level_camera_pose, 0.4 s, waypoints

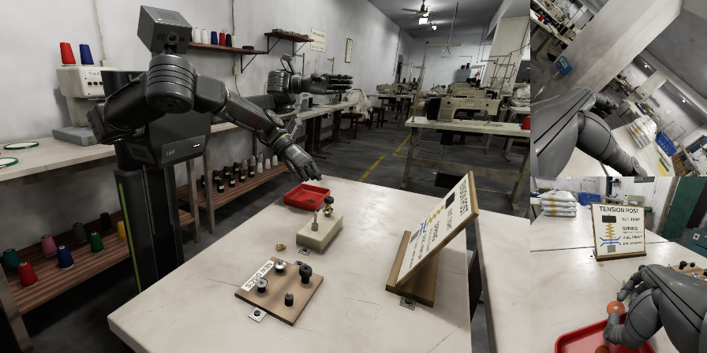R 141 267 712, 55 83 12, 27 -4 -96, 10, tips 14 23 91, 15 54 92, 5 37 55, -8 34 50, -18 34 45. L 207 10 850, 45 0 -89, -89 2 -45, 81, tips 13 10 103, 18 -89 104, 3 -90 105, -11 -90 102, -24 -88 86. Base. Camera 348, 0 34 94, 100 0 0
R535567428555583512527496404010t500500500i500500500m500500500r500500500l500500500 L552502463545500411411502455081t500500500i500500500m500500500r500500500l500500500 B500500500

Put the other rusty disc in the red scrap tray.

R537577441551585514531497405000t500502498i501495498
